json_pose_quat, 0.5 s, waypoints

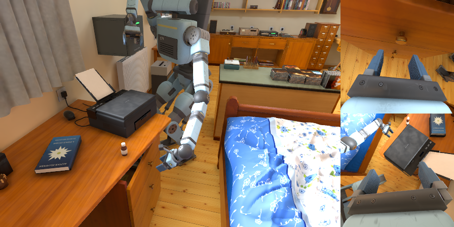R 461 124 862, 25 68 -69, 97 -23 12, 94. L 568 657 300, 53 -53 -67, -71 -71 0, 61. Camera 978 1384 1102, -47 -73 -50, -85 53 1
{"right": {"position": [0.461, 0.124, 0.862], "rotation": [0.199, -0.707, -0.587, -0.340], "gripper": 0.094}, "left": {"position": [0.568, 0.657, 0.300], "rotation": [0.156, 0.843, -0.350, 0.377], "gripper": 0.061}}

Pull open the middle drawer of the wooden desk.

{"right": {"position": [0.461, 0.124, 0.741]}, "left": {"position": [0.567, 0.657, 0.178]}}
